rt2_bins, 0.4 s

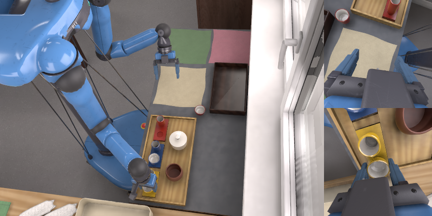R 309 -418 60, 0 0 -100, 100 -9 0, 52. L 319 131 125, 7 -57 -82, -99 -12 0, 94. Base. Camera 649 -856 1479, -20 50 -84, 98 16 -14

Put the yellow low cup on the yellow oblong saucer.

0 127 129 124 128 128 128 121 128 128 128 128 128 128 0 128 128 128
